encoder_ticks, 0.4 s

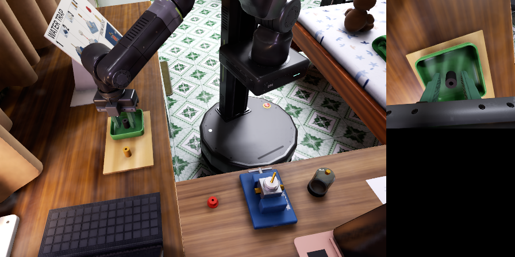R joints 76 57 59 0 64 -45, 154 -633 778, 0 0 -100, 51 86 0, 37. Torso joints 347. Camera 730 -655 1335, -61 26 -75, 45 89 -6
2909,2696,2717,2047,2779,1534,37,347

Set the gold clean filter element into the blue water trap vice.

2902,2675,2696,2047,2823,1540,40,347
